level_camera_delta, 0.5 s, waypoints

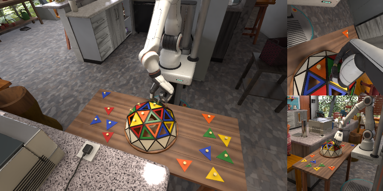R 61 649 592, -29 92 -28, 95 31 4, 1, tips 24 49 154, 26 80 157, 9 63 92, -14 60 82, -31 59 74. Base. Camera 789, -3 70 71, 100 4 0

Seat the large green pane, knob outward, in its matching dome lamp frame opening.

R500501500500500500512t500492500i499510500m500499507r500498506l501497504 B500500500
